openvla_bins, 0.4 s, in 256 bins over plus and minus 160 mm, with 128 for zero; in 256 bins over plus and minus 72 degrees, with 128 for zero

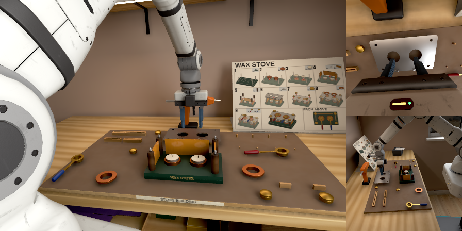R 68 31 750, 6 95 30, 98 0 -20, 52. Base. Camera 329, -6 -95 -30

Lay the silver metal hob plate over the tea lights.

129 135 131 128 128 128 120 128 128 128
